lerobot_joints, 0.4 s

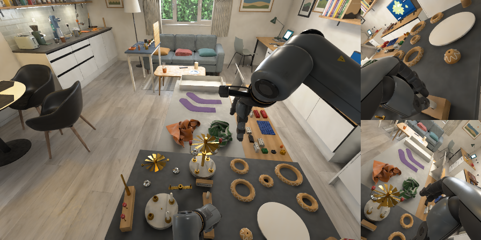R joints 66 57 -36 110 -121 96 -126, 538 -91 484, 0 0 -100, 100 0 0, 96, tips 17 -13 122, 29 106 123, 6 107 125, -18 107 121. L joints 13 29 -70 105 -7 -49 45, 394 -59 80, 6 -5 -100, -76 65 -8, 1, tips 18 -38 123, 24 -53 124, 6 -57 125, -13 -40 64. Torso joints 844. Base. Camera 135 15 792, 78 14 -62, 17 -98 0
{"right_j1.pos": 65.6, "right_j2.pos": 56.8, "right_j3.pos": -35.8, "right_j4.pos": 109.8, "right_j5.pos": -120.6, "right_j6.pos": 96.4, "right_j7.pos": -125.9, "right_grip.pos": 100, "right_thumb_x.pos": 16.8, "right_thumb_y.pos": -12.7, "right_thumb_z.pos": 121.9, "right_index_x.pos": 29.1, "right_index_y.pos": 106.0, "right_index_z.pos": 123.5, "right_middle_x.pos": 5.6, "right_middle_y.pos": 107.0, "right_middle_z.pos": 124.6, "right_ring_x.pos": -18.0, "right_ring_y.pos": 106.8, "right_ring_z.pos": 121.1, "left_j1.pos": 13.1, "left_j2.pos": 28.8, "left_j3.pos": -70.5, "left_j4.pos": 105.4, "left_j5.pos": -6.7, "left_j6.pos": -48.8, "left_j7.pos": 44.6, "left_grip.pos": 1, "left_thumb_x.pos": 17.5, "left_thumb_y.pos": -37.9, "left_thumb_z.pos": 123.1, "left_index_x.pos": 24.1, "left_index_y.pos": -53.4, "left_index_z.pos": 123.7, "left_middle_x.pos": 5.6, "left_middle_y.pos": -56.8, "left_middle_z.pos": 124.9, "left_ring_x.pos": -13.2, "left_ring_y.pos": -40.4, "left_ring_z.pos": 63.7, "t1.pos": 844.1, "forward.pos": 0.0, "left.pos": 0.0, "turn_left.pos": 0.0}

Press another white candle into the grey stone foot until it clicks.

{"right_j1.pos": 65.6, "right_j2.pos": 56.7, "right_j3.pos": -35.8, "right_j4.pos": 109.7, "right_j5.pos": -120.7, "right_j6.pos": 96.5, "right_j7.pos": -125.8, "right_grip.pos": 100, "right_thumb_x.pos": 16.8, "right_thumb_y.pos": -12.7, "right_thumb_z.pos": 121.9, "right_index_x.pos": 29.1, "right_index_y.pos": 105.9, "right_index_z.pos": 123.5, "right_middle_x.pos": 5.6, "right_middle_y.pos": 107.0, "right_middle_z.pos": 124.6, "right_ring_x.pos": -18.0, "right_ring_y.pos": 106.8, "right_ring_z.pos": 121.1, "left_j1.pos": 15.1, "left_j2.pos": 34.5, "left_j3.pos": -67.2, "left_j4.pos": 118.5, "left_j5.pos": 0.3, "left_j6.pos": -57.0, "left_j7.pos": 41.4, "left_grip.pos": 0, "left_thumb_x.pos": 19.6, "left_thumb_y.pos": -64.2, "left_thumb_z.pos": 111.0, "left_index_x.pos": 23.1, "left_index_y.pos": -42.4, "left_index_z.pos": 118.7, "left_middle_x.pos": 5.6, "left_middle_y.pos": -40.8, "left_middle_z.pos": 116.9, "left_ring_x.pos": -13.2, "left_ring_y.pos": -40.5, "left_ring_z.pos": 58.7, "t1.pos": 844.1, "forward.pos": 0.0, "left.pos": 0.0, "turn_left.pos": 0.0}
